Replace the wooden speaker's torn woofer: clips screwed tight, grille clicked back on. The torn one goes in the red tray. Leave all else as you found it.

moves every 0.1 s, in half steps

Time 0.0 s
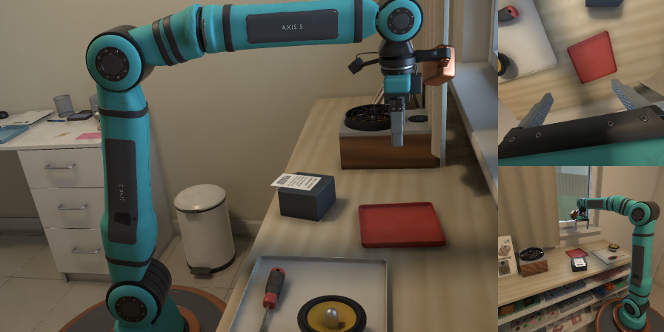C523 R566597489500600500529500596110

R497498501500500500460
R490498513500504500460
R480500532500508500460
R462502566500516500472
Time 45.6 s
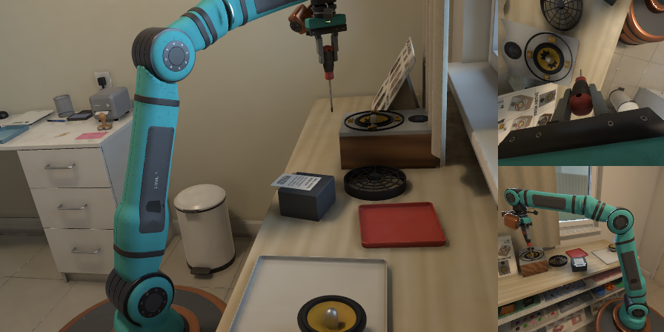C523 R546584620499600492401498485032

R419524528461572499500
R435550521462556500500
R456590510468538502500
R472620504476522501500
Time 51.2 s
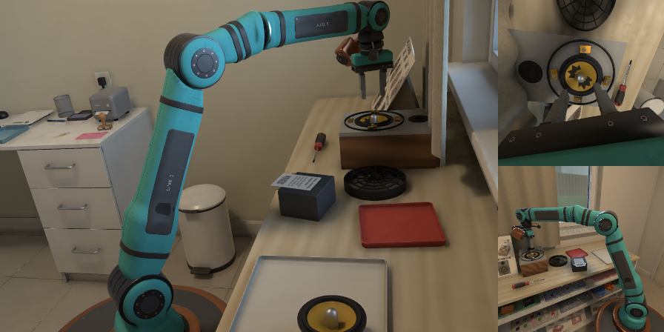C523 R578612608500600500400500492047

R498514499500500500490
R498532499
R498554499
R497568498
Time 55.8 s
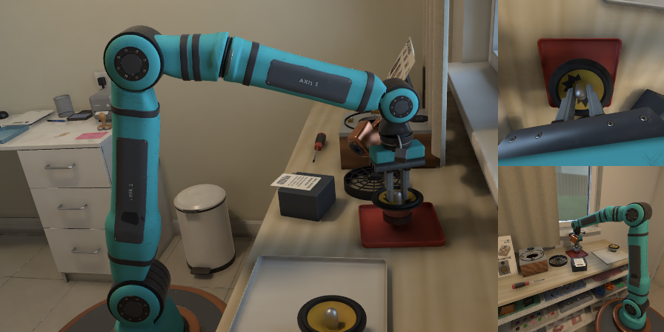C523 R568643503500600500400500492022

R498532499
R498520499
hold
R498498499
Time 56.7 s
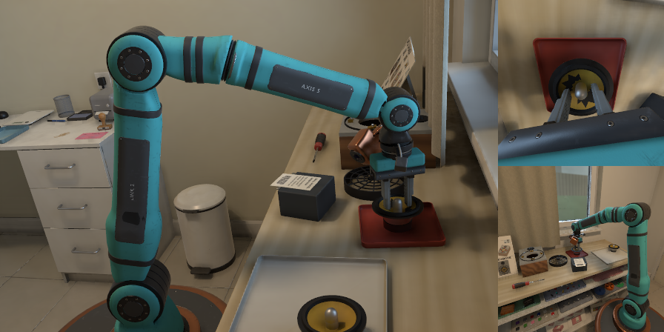C523 R568646502500600500400500492038

hold
R498486499
R498462499
R493438493
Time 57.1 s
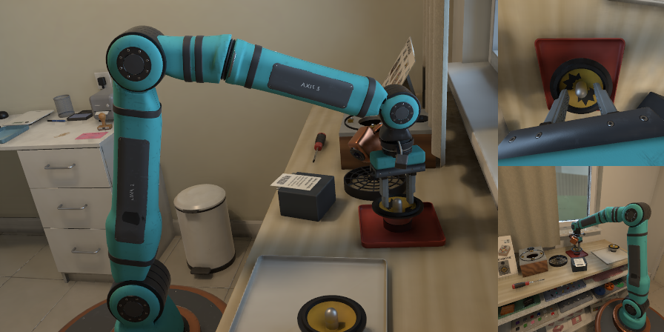C523 R568644502500600500400500492047

R487426480
R473432457
R457450426
R438470395
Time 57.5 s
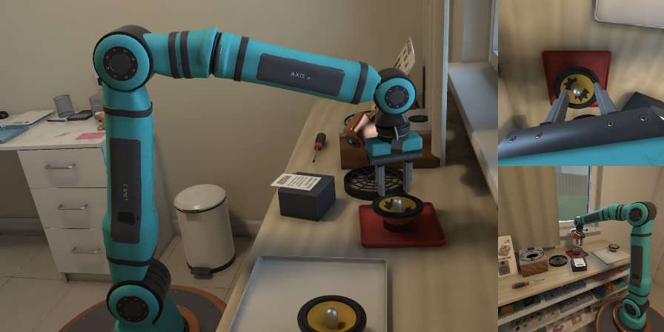C523 R564634495500600500400500492047

R424482373
R416486358
R410486352
R410486350
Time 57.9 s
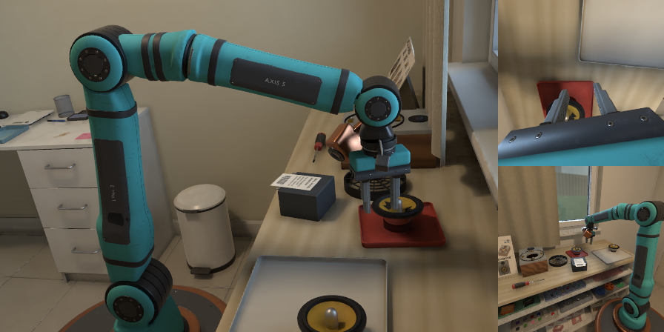C523 R551632473500600501400500492047

R410486350
R410488350
R410488350
R410488350
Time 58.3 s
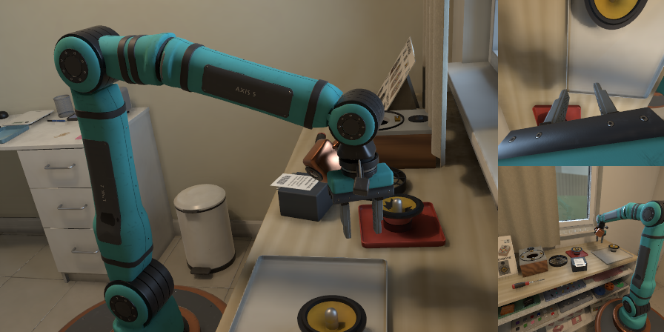C523 R537630449500600501400500492047

R410486350
R411488351
R412488354
R421488369
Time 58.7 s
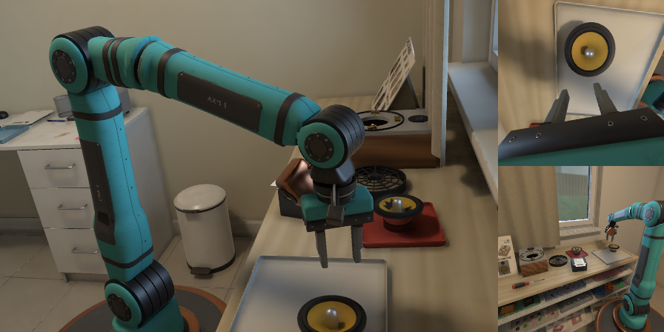C523 R523628425500600501400500492047

R436490394
R457492429
R477496462
hold
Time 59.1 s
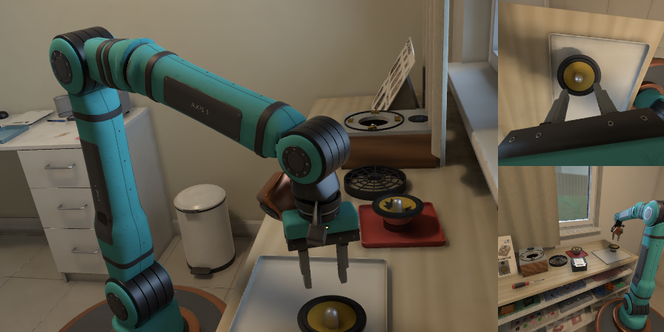C523 R516627414500600501400500492047

hold
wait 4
R500498504
hold
hold
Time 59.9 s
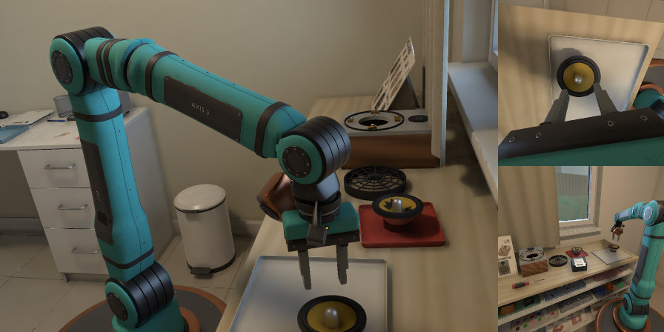C523 R516628413500600500400500492047

hold
hold
R501514503500500500490
R502532504
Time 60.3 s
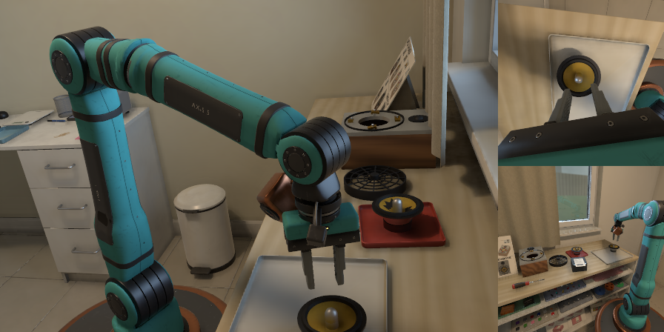C523 R516628414500600500400500492037

R507556504
R507570504
R505572503
R502566504
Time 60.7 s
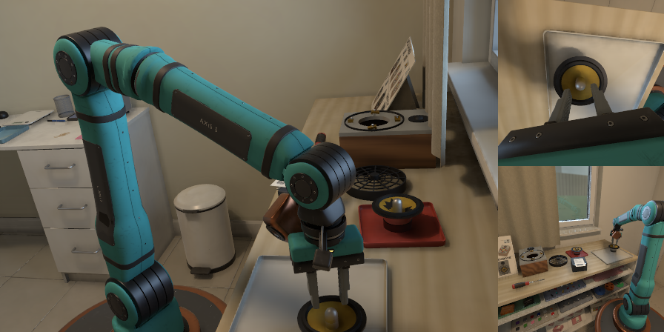C523 R517638414499600500400499492037

R501552503
R499538502
R499522502
hold
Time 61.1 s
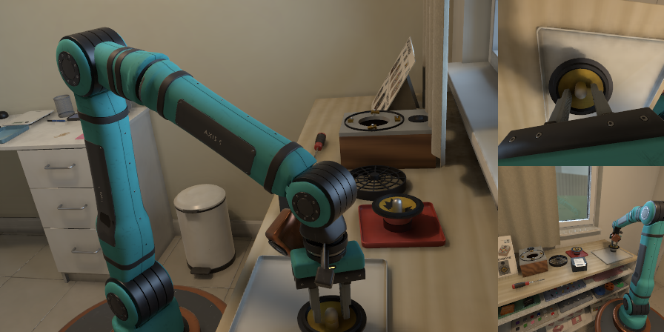C523 R517646414500600500400500492037

hold
hold
R499498502500500500463
hold
hold
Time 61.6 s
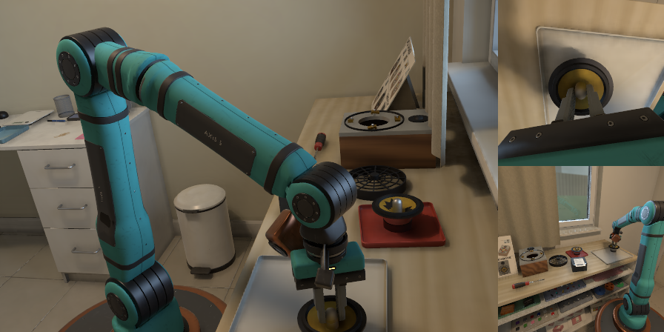C523 R517646414500600500400500492021

hold
R499494502
R499474502
R500450504
R504430517
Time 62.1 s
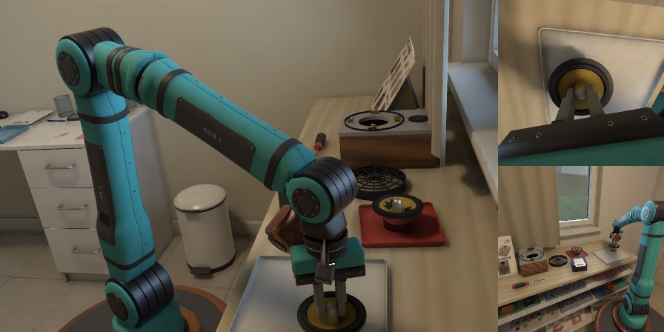C523 R518643414499600500400499492022

R510422537
R521438572
R530452603
R540466633
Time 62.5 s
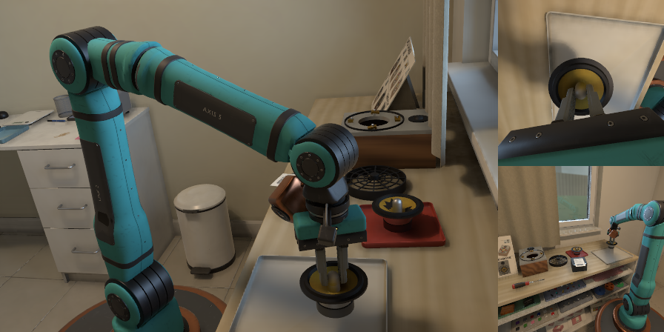C523 R520634423499600500400499492022

R545472651
R549472660501498498500
R549472664
R549470664
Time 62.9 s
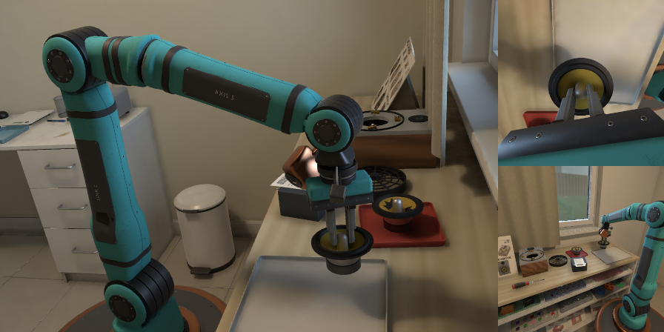C523 R529630450500600499400500491022

R547470666
R549468664
R549468664
R549468664
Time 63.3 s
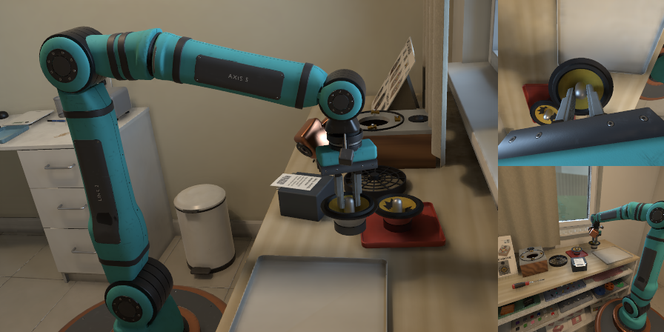C523 R537626477500600499400500491022

R549466664
R549466664
R550466663
R550464663
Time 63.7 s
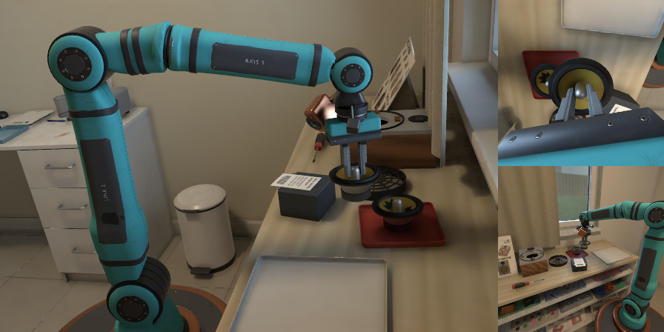C523 R544621499500600499400500491022

R550466663
R550466663
R549466664
R550466663
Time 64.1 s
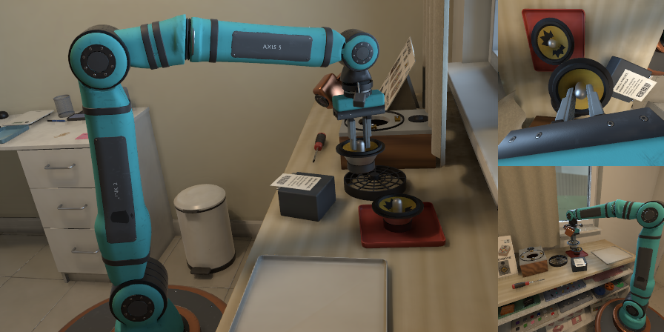C523 R554616529500600499400500491022

R550466663
R550468663
R548470662
R550474663
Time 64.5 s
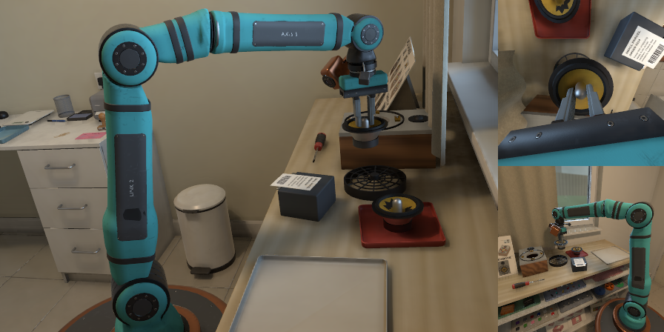C523 R561612552500600500400500491022

R549478664
R549482664
R549486664
R550488663
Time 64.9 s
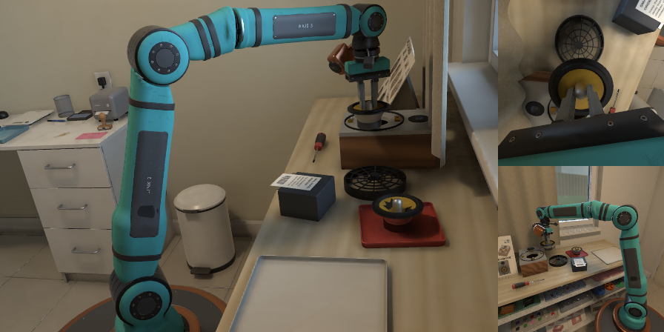C523 R570609581500600500400500491022

R549490660
R544490645
R538494625
R526502587
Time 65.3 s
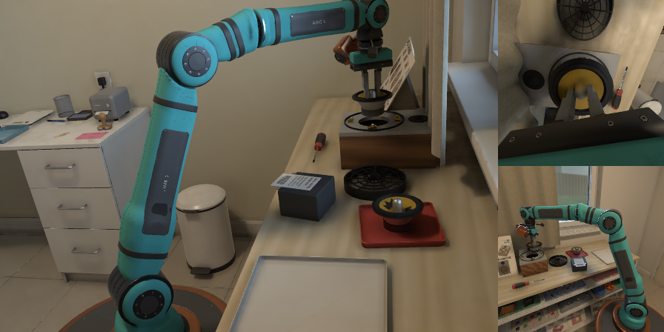C523 R577609604500600500400500491022

R515510552
R505510522
R500504507
hold
